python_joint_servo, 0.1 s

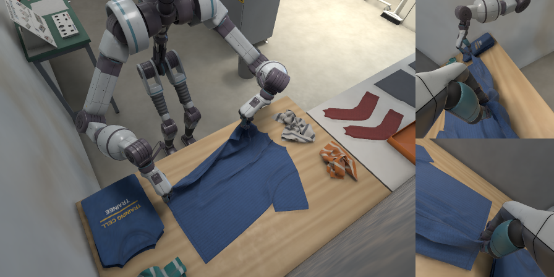R joints 34 43 -4 111 36 -79 18, 681 -404 900, 0 0 -100, 100 0 0, 0, tips 20 53 153, 32 63 155, 6 61 153. L joints 60 28 -27 109 75 -98 -37, 630 84 997, 0 0 -100, -4 100 0, 1, tips 20 -44 154, 28 -65 155, 5 -64 155. Torso joints 490. Base. Camera 1143 -495 1971, -46 32 -83, 57 82 0
right.servo_j([0.594, 0.745, -0.073, 1.943, 0.635, -1.383, 0.309])
right.gripper.move(0.000)
right.move_thumb(0.020, 0.053, 0.153)
right.move_index(0.032, 0.063, 0.155)
right.move_middle(0.006, 0.061, 0.153)
left.servo_j([1.043, 0.487, -0.467, 1.897, 1.307, -1.711, -0.646])
left.gripper.move(0.001)
left.move_thumb(0.020, -0.044, 0.154)
left.move_index(0.028, -0.065, 0.155)
left.move_middle(0.005, -0.064, 0.155)
torso.move(0.490)
base.move(0.000, 0.000, 0.000)

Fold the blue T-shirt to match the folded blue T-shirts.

right.move_thumb(0.025, 0.081, 0.141)
right.move_index(0.028, 0.042, 0.145)
right.move_middle(0.007, 0.055, 0.150)
left.servo_j([1.044, 0.487, -0.467, 1.896, 1.307, -1.712, -0.646])
left.gripper.move(0.000)
left.move_thumb(0.025, -0.078, 0.141)
left.move_index(0.029, -0.041, 0.146)
left.move_middle(0.006, -0.055, 0.150)
